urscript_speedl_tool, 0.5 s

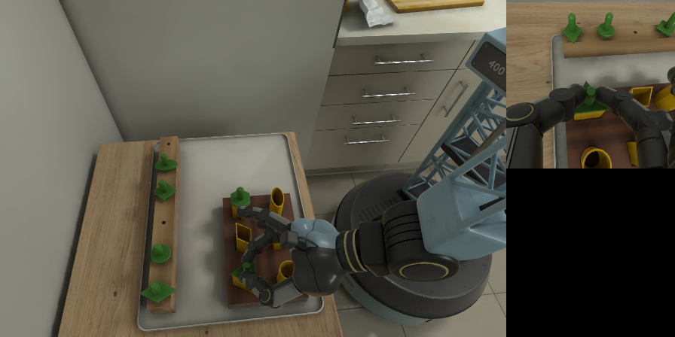R 9 572 197, -77 63 9, 7 -5 100, 8, tips 0 -17 175, 30 96 176, 0 14 177, -30 94 176. Camera 709, 2 81 58, 100 -2 0

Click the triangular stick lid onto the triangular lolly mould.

speedl(in_tool([-0.017, -0.001, 0.013, 0.00, 0.00, 0.00]), a=5)
rq_move(255)
set_thumb([0.000, 0.000, 0.000])
set_index([0.000, 0.000, 0.000])
set_middle([0.000, 0.000, 0.000])
set_ring([0.000, 0.000, 0.000])
